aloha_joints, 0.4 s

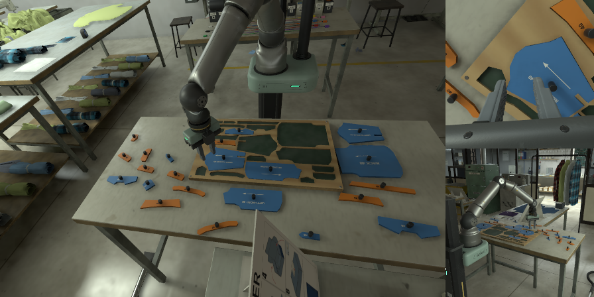R joints 3 48 -25 85 23 52 96, 604 -193 68, 0 0 -100, -75 66 0, 33. Torso joints 523. Base. Camera 1103 19 616, -68 -21 -71, -18 98 -12
[0.051, 0.833, -0.432, 1.482, 0.405, 0.915, 1.682, 0.30, 0.523, 0.000, 0.000, 0.000]

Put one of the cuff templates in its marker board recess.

[0.220, 1.018, -0.424, 1.115, 0.411, 1.086, 1.637, 0.30, 0.523, 0.000, 0.000, 0.000]
